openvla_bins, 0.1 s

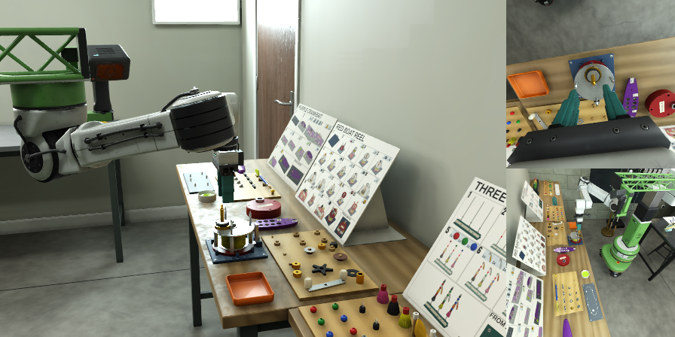R -70 68 1241, 1 96 27, -26 -26 93, 45. Base. Camera 564, -1 -96 -27

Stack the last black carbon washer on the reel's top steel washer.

146 132 121 128 118 125 121 128 128 128
